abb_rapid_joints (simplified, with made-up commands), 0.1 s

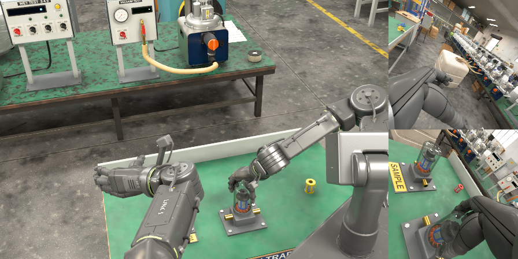R joints 121 50 -129 128 59 -59 86, 478 -174 118, -3 0 -100, 100 3 -3, 65, tips 13 0 105, 17 78 105, 4 78 105, -11 78 102, -23 79 90. L joints -9 132 40 129 65 -66 172, 505 209 446, 84 -42 -34, -42 -90 8, 81, tips 13 10 103, 18 -89 104, 3 -89 105, -11 -90 102, -24 -88 86. Torso joints 670. Base. Camera -161 595 1058, 61 -55 -57, -69 -72 -3
T_ROB_R: MoveAbsJ [121.5,50.2,-129.0,127.9,59.0,-59.0,85.5], v10, fine, tool0;
T_ROB_R: g_MoveTo 65.1;
T_ROB_R: Set_thumb [12.7,0.4,104.6];
T_ROB_R: Set_index [17.5,77.9,105.5];
T_ROB_R: Set_middle [3.9,78.3,105.4];
T_ROB_R: Set_ring [-10.8,78.1,102.4];
T_ROB_R: Set_little [-23.3,78.9,90.3];
T_ROB_L: MoveAbsJ [-8.7,132.3,40.3,129.5,65.2,-65.7,172.3], v10, fine, tool0;
T_ROB_L: g_MoveTo 80.6;
T_ROB_L: Set_thumb [12.7,10.3,103.3];
T_ROB_L: Set_index [17.8,-89.0,104.3];
T_ROB_L: Set_middle [3.3,-89.5,105.3];
T_ROB_L: Set_ring [-10.6,-90.1,102.1];
T_ROB_L: Set_little [-23.6,-87.9,85.7];
Set_torso [670.0];
Set_base [0.0,0.0,0.0];

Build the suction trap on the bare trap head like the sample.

T_ROB_R: MoveAbsJ [119.0,59.8,-126.8,122.9,76.3,-40.5,33.6], v400, fine, tool0;
T_ROB_R: g_MoveTo 65.0;
T_ROB_R: Set_thumb [13.0,0.6,104.6];
T_ROB_R: Set_index [17.3,77.9,105.5];
T_ROB_R: Set_middle [3.9,78.6,105.4];
T_ROB_R: Set_ring [-10.8,78.3,102.4];
T_ROB_R: Set_little [-23.4,79.5,90.2];
T_ROB_L: MoveAbsJ [-8.7,132.4,40.3,129.4,65.2,-65.7,172.2], v10, fine, tool0;
Set_base [0.0,-0.1,0.0];
